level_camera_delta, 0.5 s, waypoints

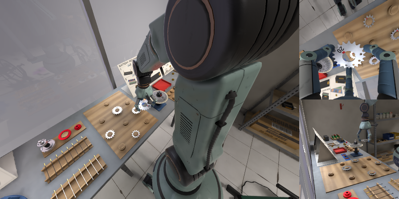R -32 489 400, -1 100 -1, -99 -1 15, 81, tips 0 -49 147, 42 24 147, -42 24 147. Base. Camera 673, 0 74 67, 100 0 0

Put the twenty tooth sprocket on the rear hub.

R570500600501527499485t500503499i497497499m504498500 B500500500
